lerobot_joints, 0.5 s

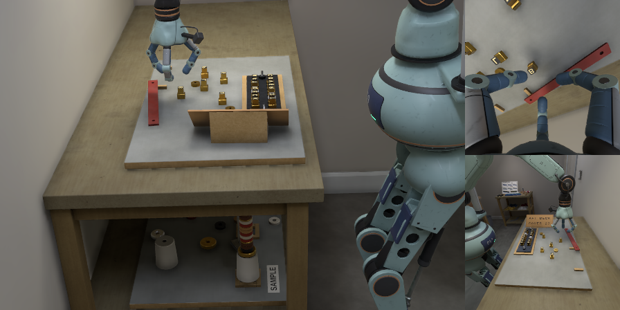R joints 0 44 79 -2 52 -25, 597 -12 90, 1 -3 -100, 90 44 0, 49, tips 0 -35 137, 27 16 133, -27 16 133. Torso joints 316. Base. Camera 390 1538 722, 4 -87 -49, -100 -2 -4
{"j1.pos": 0.3, "j2.pos": 44.3, "j3.pos": 78.9, "j4.pos": -2.3, "j5.pos": 51.6, "j6.pos": -25.1, "grip.pos": 34, "thumb_x.pos": 0.0, "thumb_y.pos": -34.8, "thumb_z.pos": 136.9, "index_x.pos": 27.1, "index_y.pos": 15.8, "index_z.pos": 133.0, "middle_x.pos": -27.1, "middle_y.pos": 15.7, "middle_z.pos": 133.0, "t1.pos": 315.9, "forward.pos": 0.0, "left.pos": 0.0, "turn_left.pos": 0.0}

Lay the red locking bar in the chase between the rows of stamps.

{"j1.pos": -1.5, "j2.pos": 53.8, "j3.pos": 60.9, "j4.pos": -2.8, "j5.pos": 60.0, "j6.pos": -5.5, "grip.pos": 24, "thumb_x.pos": 0.0, "thumb_y.pos": -25.8, "thumb_z.pos": 133.3, "index_x.pos": 16.5, "index_y.pos": 9.0, "index_z.pos": 128.1, "middle_x.pos": -16.5, "middle_y.pos": 9.4, "middle_z.pos": 128.2, "t1.pos": 315.9, "forward.pos": 0.1, "left.pos": 0.0, "turn_left.pos": 0.0}
